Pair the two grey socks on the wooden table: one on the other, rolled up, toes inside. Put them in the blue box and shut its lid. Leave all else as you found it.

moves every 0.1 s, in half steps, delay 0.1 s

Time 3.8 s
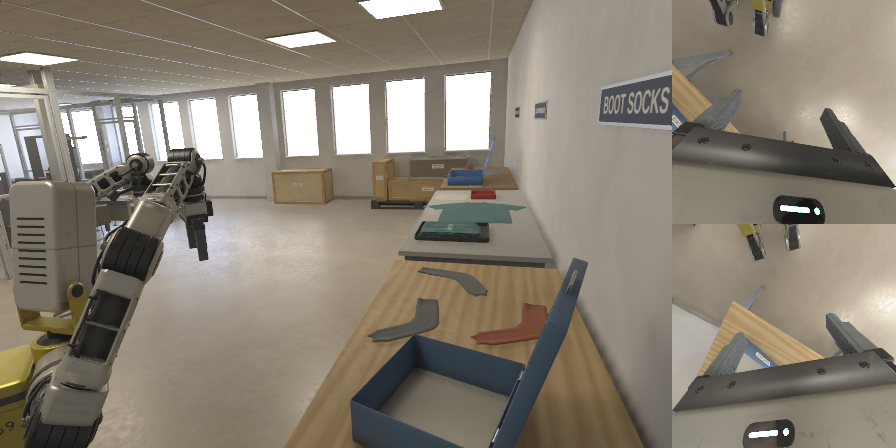C514 R412569486500600500450500587110e409548423 L361572539500600500450500586110e298551529

B547502552
B553503559
B558503565
B562504569
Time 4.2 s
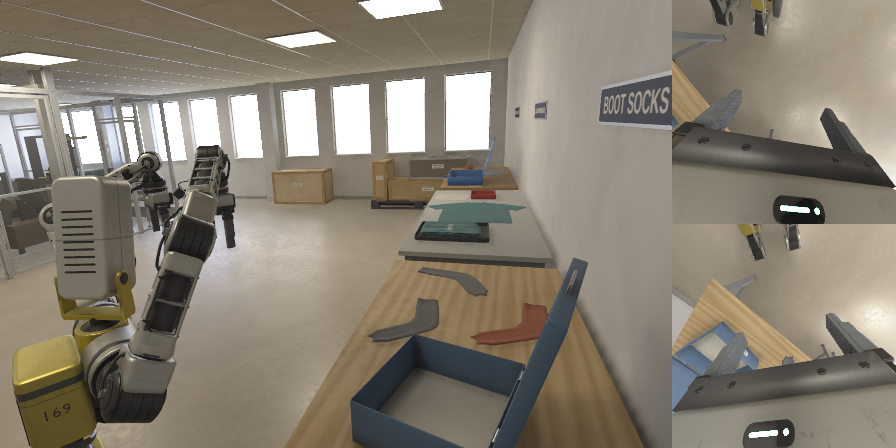C514 R421569509500600500437500578110e427548446 L362572552500600500437500577110e301551533

R498500502 B566504572
R498500502 B568505575
B569505577
B569505577
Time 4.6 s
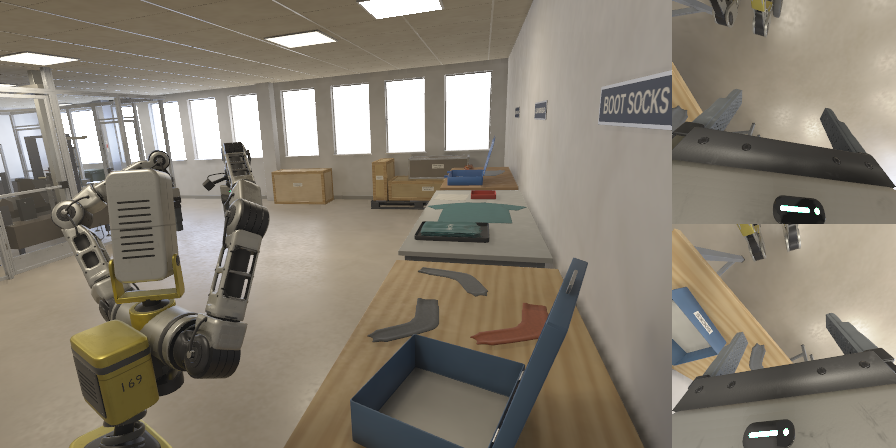C514 R427569542500600500421500562110e447548482 L360572571500600500421500562110e305551539

L498500500 B569505576
B567505575
B564505572
B561504568
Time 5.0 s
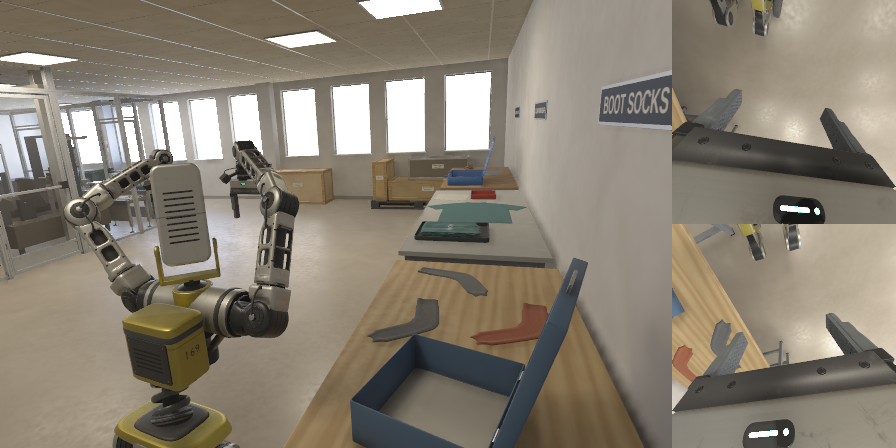C514 R425569578500600500409500542110e458548524 L353572591500600500409500541110e308551546

B557503563
B551502557
B545502550
B539502543
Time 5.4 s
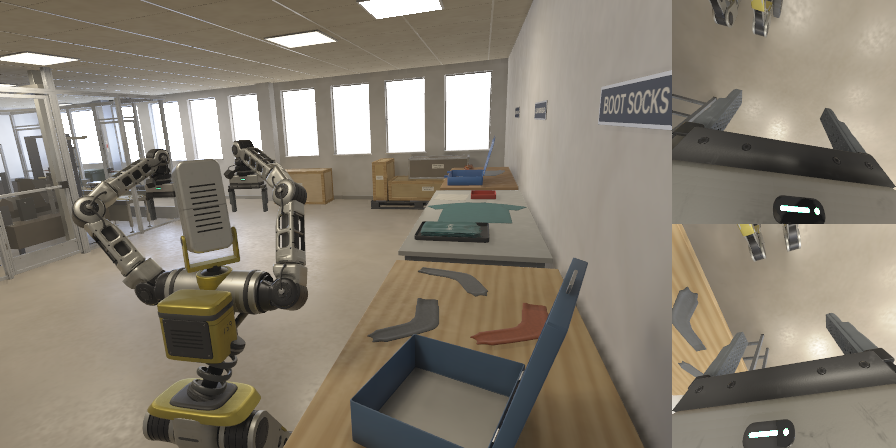C514 R417569607500600500403500523110e460548560 L344572605500600500403500523110e308551552

B532501536
B524501527
R502500498 L502500498 B516500518
B508500509
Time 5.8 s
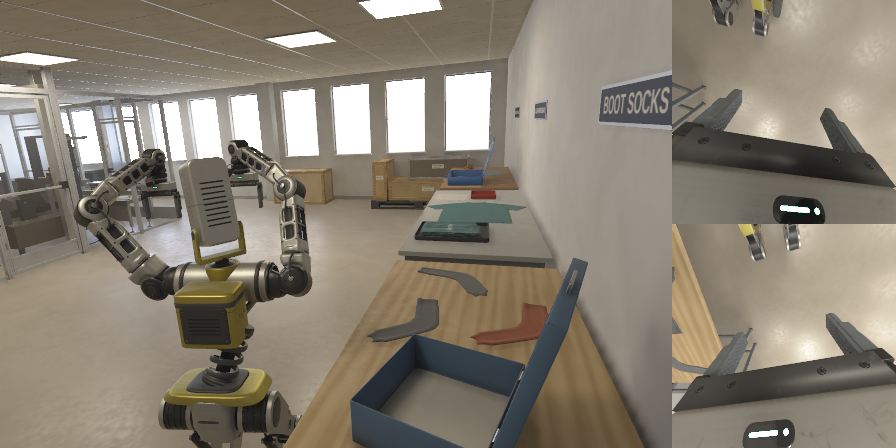C514 R410569622500600500401500512110e458548581 L337572612500600500401500512110e308551556

B505500499
R502498498 B510500488
L500500502 B521499477
B532499466
